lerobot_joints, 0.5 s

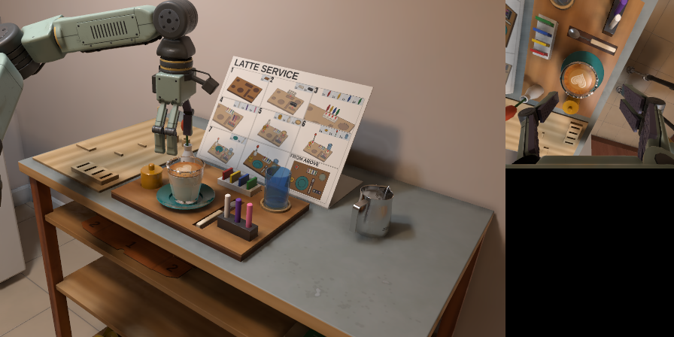R joints -51 109 68 111 64 103 3, 633 -66 170, 0 0 -100, -94 -35 0, 100. Torso joints 576. Base. Camera -22 -711 546, 74 51 -43, 59 -81 6
{"j1.pos": -50.7, "j2.pos": 108.6, "j3.pos": 68.1, "j4.pos": 110.6, "j5.pos": 64.3, "j6.pos": 102.7, "j7.pos": 3.0, "grip.pos": 83, "t1.pos": 576.1, "forward.pos": 0.0, "left.pos": 0.0, "turn_left.pos": 0.0}

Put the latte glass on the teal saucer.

{"done": true}
